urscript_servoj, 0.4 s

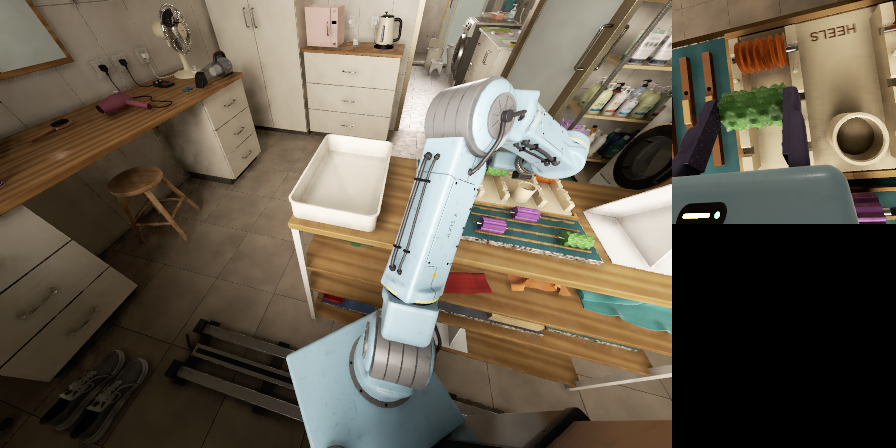R joints 38 34 -53 99 73 60 69, 313 -570 102, 59 -49 -64, -64 -77 0, 55. Torso joints 328. Base. Camera 11 151 493, 60 -28 -75, -43 -91 0
servoj([0.6558, 0.5925, -0.9306, 1.7204, 1.2722, 1.0480, 1.2005])
rq_move(61)
set_torso([0.328])
set_base([0.000, 0.000, 0.0000])

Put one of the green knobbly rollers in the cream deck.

servoj([0.6684, 0.6220, -0.9143, 1.7102, 1.3084, 1.0436, 1.1808])
rq_move(95)
set_base([0.000, 0.000, 0.0003])
